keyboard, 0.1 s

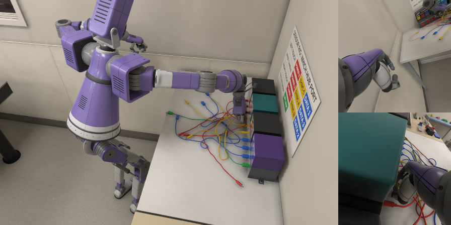R 386 1016 998, 31 95 4, -33 14 -93, 0, tips 15 37 106, 19 57 109, 7 43 65, -10 41 57. L -207 852 1453, 19 98 3, -96 19 -19, 7, tips 17 -31 106, 18 -63 108, 6 -43 74, -10 -40 66. Base. Camera 1041, -2 69 72, 100 3 0

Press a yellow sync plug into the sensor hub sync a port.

R> d2 s1
